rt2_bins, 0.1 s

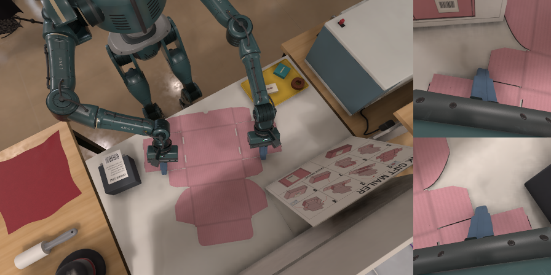R 597 -189 876, 41 -34 -84, -44 -89 14, 0. L 739 183 876, 52 -18 -84, -34 -94 -1, 0. Base. Camera 845 -88 1826, -29 11 -95, 48 87 -4

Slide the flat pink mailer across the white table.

0 119 128 128 129 129 122 253 125 125 128 128 129 123 254 128 128 128
